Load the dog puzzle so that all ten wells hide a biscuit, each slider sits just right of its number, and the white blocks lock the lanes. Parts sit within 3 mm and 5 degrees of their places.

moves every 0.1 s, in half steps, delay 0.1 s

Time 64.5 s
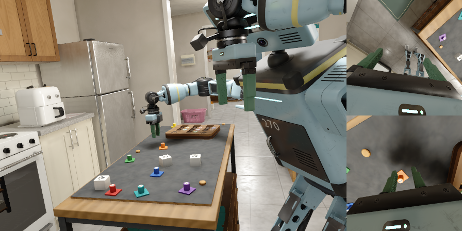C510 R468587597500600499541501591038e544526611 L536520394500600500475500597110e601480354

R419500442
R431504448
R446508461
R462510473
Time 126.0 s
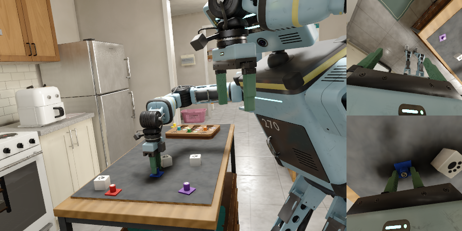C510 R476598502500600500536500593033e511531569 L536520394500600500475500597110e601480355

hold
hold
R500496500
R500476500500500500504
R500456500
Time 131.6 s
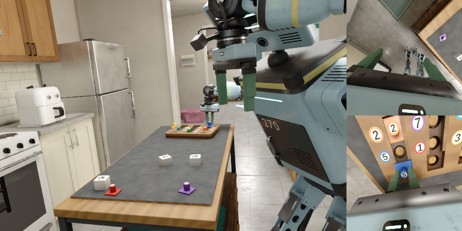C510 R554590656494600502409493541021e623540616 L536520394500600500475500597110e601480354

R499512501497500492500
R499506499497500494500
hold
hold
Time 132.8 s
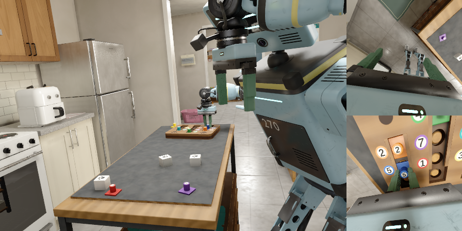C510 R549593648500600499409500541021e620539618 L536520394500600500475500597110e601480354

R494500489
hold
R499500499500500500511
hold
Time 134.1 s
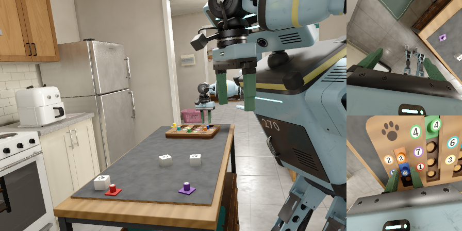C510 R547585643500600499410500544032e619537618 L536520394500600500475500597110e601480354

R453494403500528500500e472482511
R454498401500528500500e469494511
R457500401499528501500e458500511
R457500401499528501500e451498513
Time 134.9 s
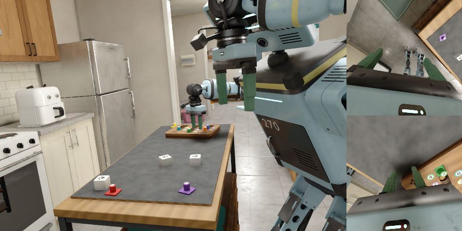C510 R528582600500600500436500577040e601533623 L536520394500600500475500597110e601480354

R467500397499528501500
R467498397499528501500
R470502397500528500500
R469500395500528500500
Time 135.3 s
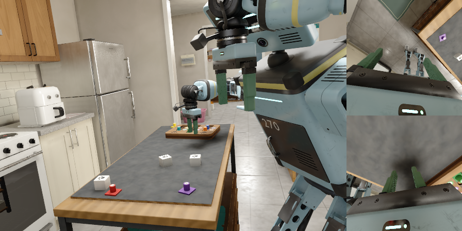C510 R521582578500600500453500588040e582531624 L536520394500600500475500597110e601480354

R471500395497528500500
R474500395497528500500
R477500395500530500500
R476500394500530500500e390488444
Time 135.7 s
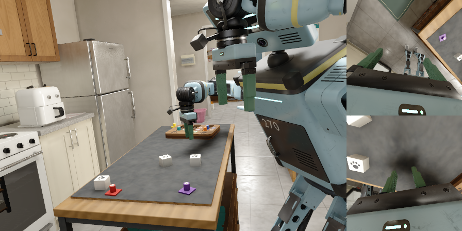C510 R515582558500600500470500595040e559528618 L536520394500600500475500597110e601480354

R479500394499528501500e397484434
R481500394499528501500e405482431
R483500393500528500500
R484500394500528500500
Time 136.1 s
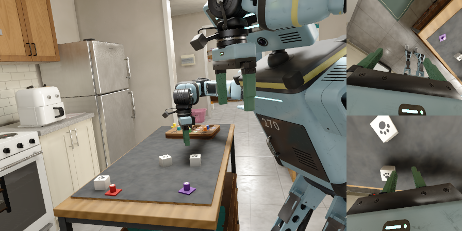C510 R510582532500600500493500600040e536525605 L536520394500600500475500597110e601480354

R487500394500528500500
R488500393497528500500
R490500391499528501500e440490401
R491500393500526500500
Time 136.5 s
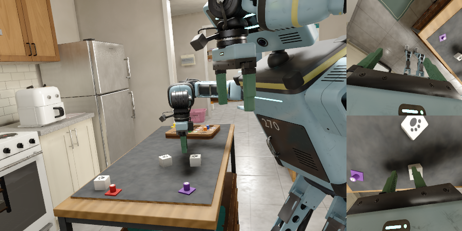C510 R507582509500600500514500599040e519524585 L536520394500600500475500597110e601480354

R493500391500526500500
R494500393499528501500
R495502394499528501500
R497504395499528501500
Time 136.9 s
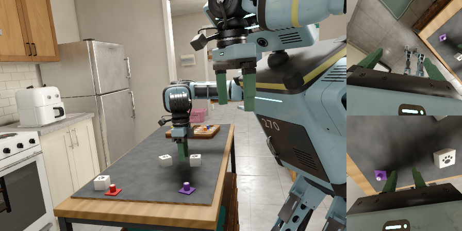C510 R505582485500600501534500594040e509523562 L536520394500600500475500597110e601480354

R500510401500528500500e488500404
R501516417500526500500
R501522442499522501500
R501526467497516500500
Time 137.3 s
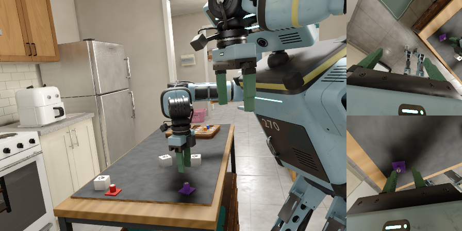C510 R505584466500600501550499586040e506524541 L536520394500600500475500597110e601480354

R499518487
R500506497500502500500
R500500500
hold
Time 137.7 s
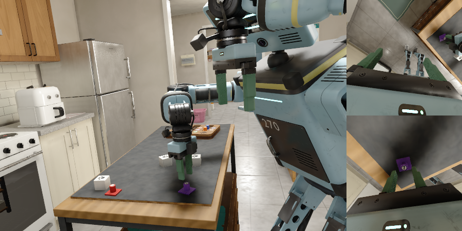C510 R505588460500600500559500581040e506526536 L536520394500600500475500597110e601480354

R500502500
R500512500
R500526500500502500500
R500538500
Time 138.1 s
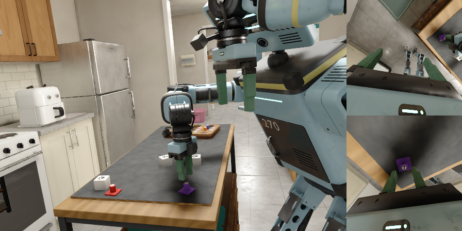C510 R505589460500600500559500581040e506527536 L536520394500600500475500597110e601480354

R500542500
R500532500
R500518500
R500508500
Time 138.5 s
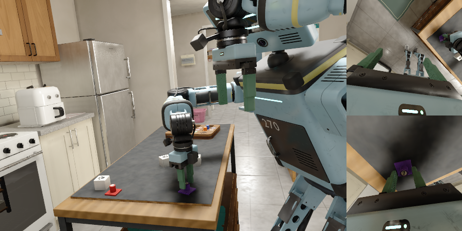C510 R505597460500600500559500580040e506531536 L536520394500600500475500597110e601480354

R500504500
hold
R500500500500500500474
hold
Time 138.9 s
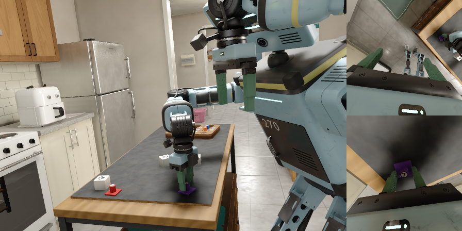C510 R505598460500600500559500580040e506532536 L536520394500600500475500597110e601480354

hold
hold
R500498500
R500492500
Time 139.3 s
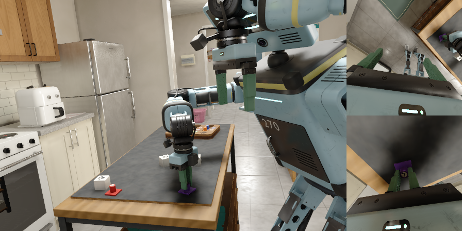C510 R505598460500600500559500580021e506532536 L536520394500600500475500597110e601480354

R500482500
R499462504500494500504
R499442513500488500500
R502428535500482500500
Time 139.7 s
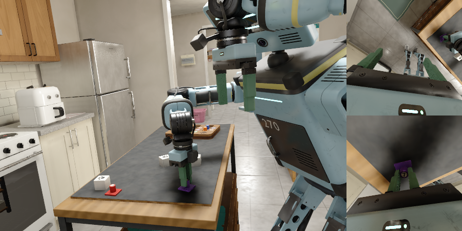C510 R505593460500600500558500581021e506529536 L536520394500600500475500597110e601480354

R504428561500478500500
R504446586501476501500e507466586
R505470600501476501500e513478598
R506488607500476500500e521490606
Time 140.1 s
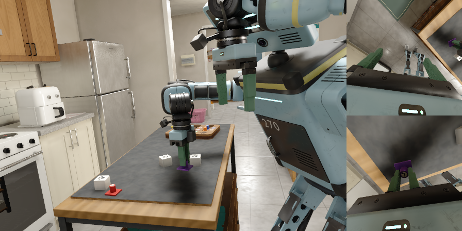C510 R505579472499600500545501589021e507522549 L536520394500600500475500597110e601480354

R507498609501474499500
R507500609503474500500
R509504610503476500500
R509500610501476501500
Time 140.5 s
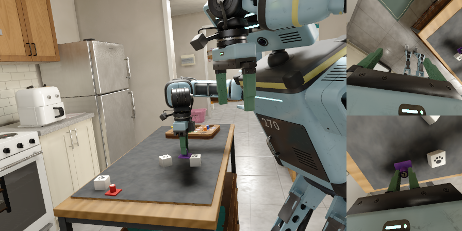C510 R507578493499600500529501596021e512521572 L536520394500600500475500597110e601480354

R510500609501476501500
R510500609503476500500
R510498609503476500500
R510498609501474501500
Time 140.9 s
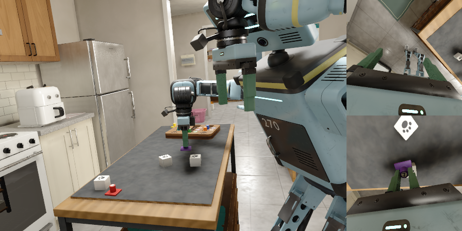C510 R509578516498600500512500599021e526524594 L536520394500600500475500597110e601480354

R512500607501474501500
R513500609501476499500
R513500609501476499500
R513500609501474501500
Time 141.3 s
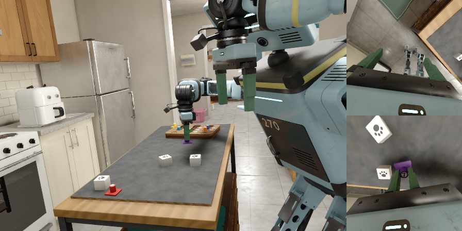C510 R511578540497600501493499600021e546526612 L536520394500600500475500597110e601480354

R514500607501474501500
R514500607503476500500e600516532
R513500609503476500500e596520525
R514498607503474500500e592520515 Le497504500
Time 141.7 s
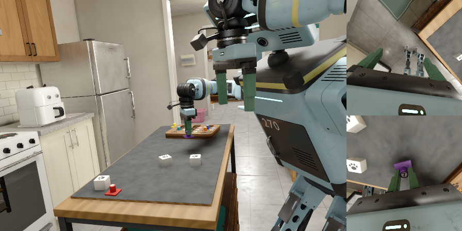C510 R515578566497600501473499596021e569529622 L536520394500600500475500597110e601480354

R514498607501474501500e583516510
R517500607503474500500
R519500609503474500500
R519500609503476500500e564512498
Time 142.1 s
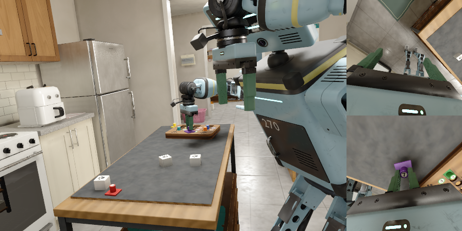C510 R518578590496600501455498589021e588533624 L536520394500600500475500597110e601480354

R517500607501476501500
R517500607501474501500
R520500607503474500500e535504496
R520500607504474501500e524506496
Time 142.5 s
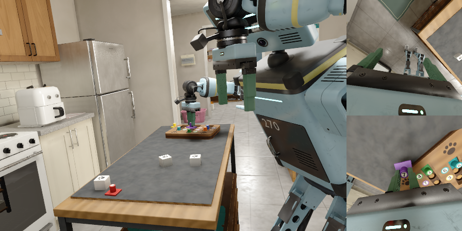C510 R522578610495600501442497581021e600534623 L536520394500600500475500597110e601480354

R520500607504474501500e521504496
R521500606503474500500e514500497
R521498606503476500500e507496499
R521500606503476500500e496494501
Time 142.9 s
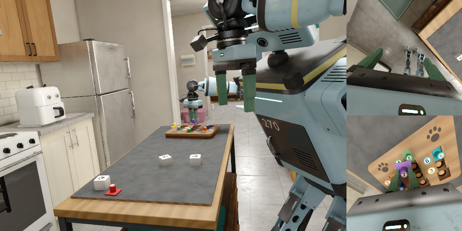C510 R527578637494600501426495567021e605535623 L536521394500600500475500597110e601481354

R521508606503474500500e489494503
R520520593503474500500e486498503
R517530576504476501500e490502501
R510536549504480501500e489506503
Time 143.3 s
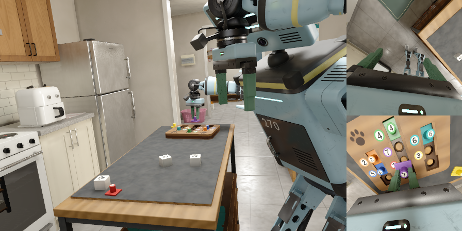C510 R532580659494600501415494552021e603534623 L536520394500600500475500597110e601480354

R503534525503484500500
R500522508
hold
hold
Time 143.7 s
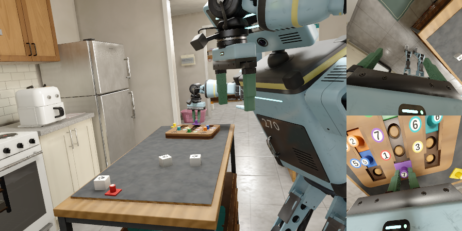C510 R533586666493600502410493542021e602535623 L536520394500600500475500597110e601480354

hold
R500500500500498500500
hold
R500504500500500500500
R500508500
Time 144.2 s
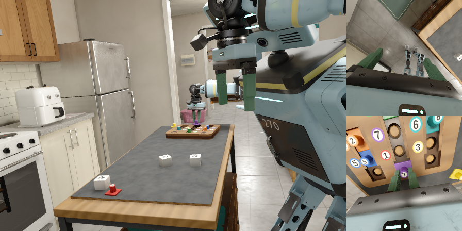C510 R533587666493600502409493541021e602535623 L536520394500600500475500597110e601480354

R500512500
R500512500
R501510499
R501506499
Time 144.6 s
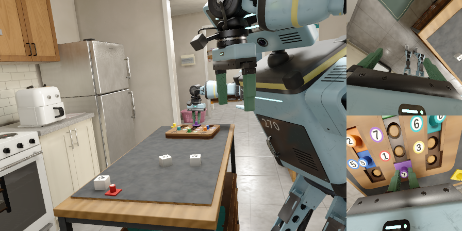C510 R533589666493600502409493541021e602535623 L536520394500600500475500597110e601480354

R501506499499500499500
R500510500497500494500
R499514501496500493500
R499514501497500492500
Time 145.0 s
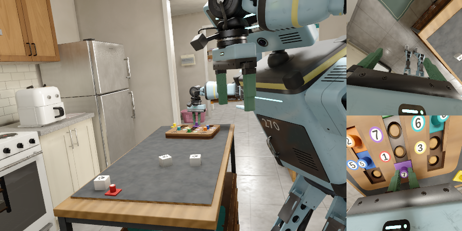C510 R533591666495600501409495541021e601535623 L536520394500600500475500597110e601480354

R499510501499500493500
R499504499
hold
hold
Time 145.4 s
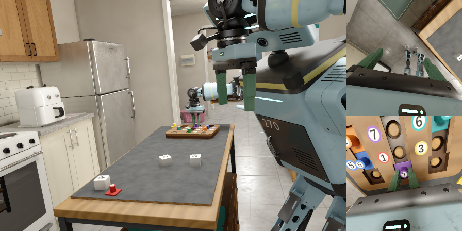C510 R533593666500600500409500541021e597534624 L536520394500600500475500597110e601480354

hold
R494502489
R489502475
R480502458e503506500
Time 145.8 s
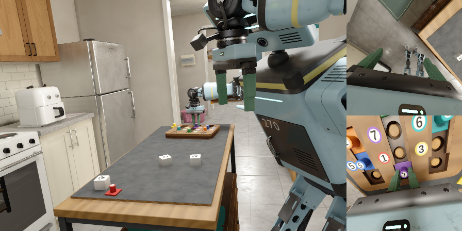C510 R533593665499600500409500542021e598534624 L536520394500600500475500597110e601480354

R476502448e504508499
R473502442e500504500
R473502442e496504501
R476502448e497500500
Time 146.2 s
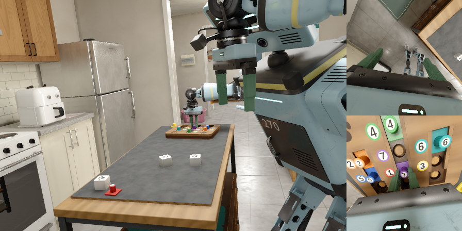C510 R528593655500600500409500542021e598535623 L536520394500600500475500597110e601480354

R480502455e497500500
R486502469
R491500483
hold
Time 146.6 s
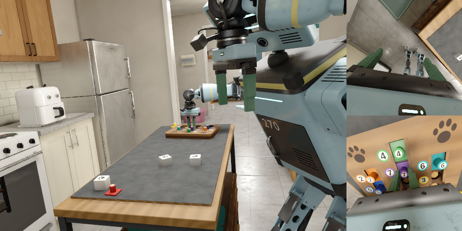C510 R524593645500600500409500541021e598535624 L536520394500600500475500597110e601480354

R499502499499500501511
hold
hold
hold
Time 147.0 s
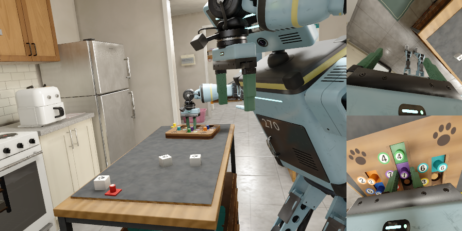C510 R523593644499600499409499541032e598535624 L536520394500600500475500597110e601480354

R500496500
R500478500
R497460497500502500500
R486456483500508500500
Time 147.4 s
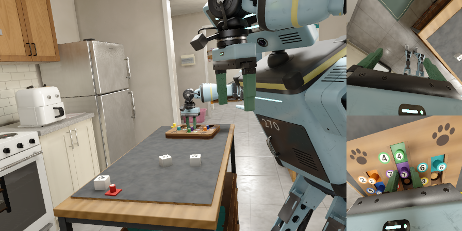C510 R523591644499600499409499541032e598535624 L536520394500600500475500597110e601480354

R469462463500516500500
R449474438499526499500e460496503
R433486420499532499530e443498503
R428494414500534500500e435494500
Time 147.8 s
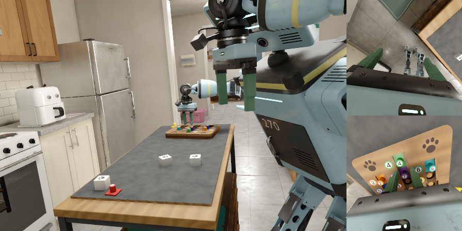C510 R517583637499600499415500552032e593533624 L536520394500600500475500597110e601480354

R426498413500536500500e432490497
R428502411500536500500
R428502411500536500500
R429500413500534500500
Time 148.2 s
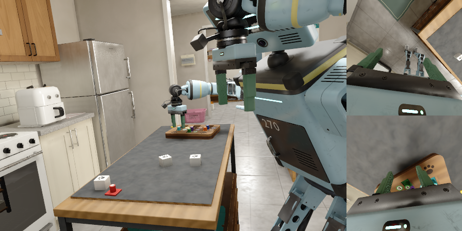C510 R503582620500600499429500570062e578531623 L536520394500600500475500597110e601480354

R429500413500534500500
R428500411500536500500
R426500413500536500500
R428500414499536501500e414488462
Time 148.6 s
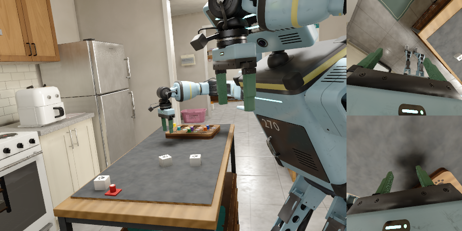C510 R486582599500600500452500588062e560529619 L536520394500600500475500597110e601480354

R428500414500536503500e415484455
R426500413501536501500e415482446
R428500411500534500500e416490439
R428500411500534500500e422494434
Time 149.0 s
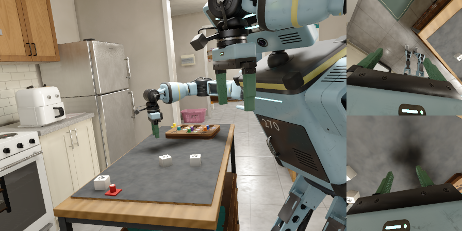C510 R472582582500600500474500597062e541526609 L536520394500600500475500597110e601480354

R429500413500536500500e422496425
R429500413500536500500e426496418
R429502415501534501500e432498412
R433504420500534503500e440500412
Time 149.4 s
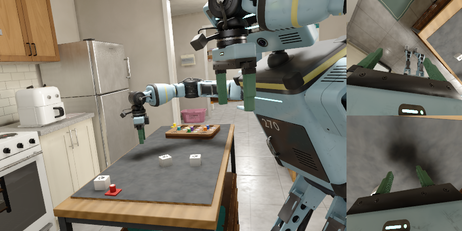C510 R456582563501600500500500600062e524525592 L536520394500600500475500597110e601480354

R443508429500534503500
R457512449500528500500
R472516466500520500500
R486512483499512501500
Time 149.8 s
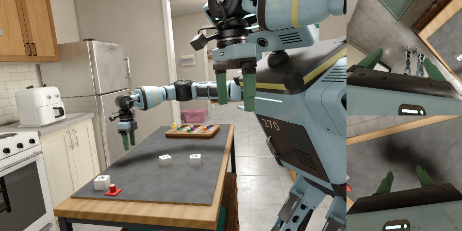C510 R442584546501600500527500596062e513525575 L536520394500600500475500597110e601480354

hold
R500500503501500501500
hold
hold
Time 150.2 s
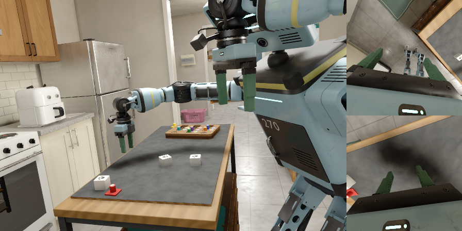C510 R440585544500600500533500595062e512526572 L536520394500600500475500597110e601480354

hold
B503504504
B508511511
B513520518
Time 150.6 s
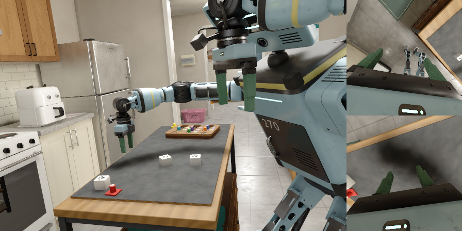C510 R440585544500600500532500595062e511526571 L536520394500600500475500597110e601480353

B517526524
B519530528
B520532531
B520532530
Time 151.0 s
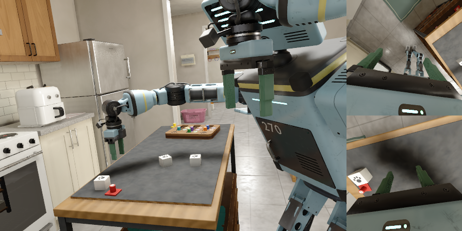C510 R432585518500600500525500597062e502526552 L538520376500600500468500595110e606480341

B519529527
B516524522
B511517517
B506509509
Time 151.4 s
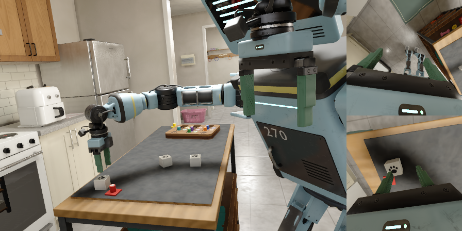C510 R426585488500600501517500598062e492526527 L543520355500600500460500592110e613480326

hold
hold
hold
R500500497
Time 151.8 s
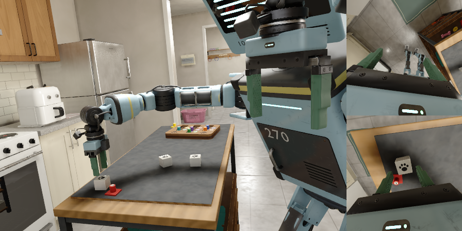C510 R425585483500600500516500599062e491526523 L544520352500600500459500591110e615480323

hold
hold
hold
hold
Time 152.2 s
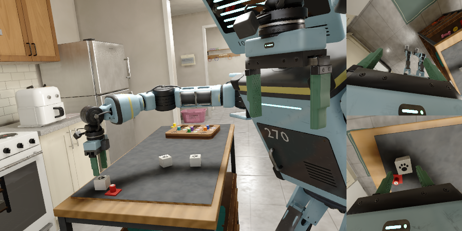C510 R425585483500600500516500599062e491526523 L544520351500600500459500591110e615480323

R499512499
R499526499500502500500
R499542499
R500550500
